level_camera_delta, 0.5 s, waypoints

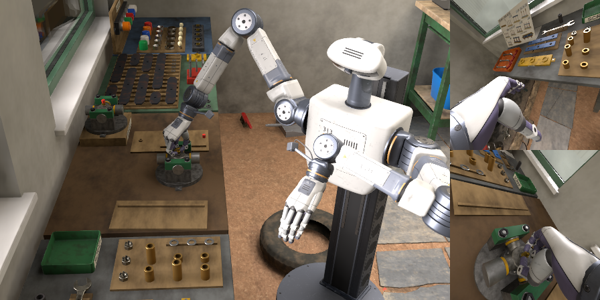R -170 994 1582, 0 100 0, -74 0 -68, 3, tips 18 32 107, 19 58 109, 7 43 67, -10 40 60, -21 40 54. L 195 871 1039, 0 100 0, 66 0 75, 96, tips 15 12 123, 21 -106 124, 4 -106 125, -13 -107 122, -28 -104 102. Base. Camera 1085, 0 52 85, 100 -1 0

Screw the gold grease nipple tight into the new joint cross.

R500501500500545499497t501516491i503482488m500501496r499502497l500501497 L500500500 B500500500
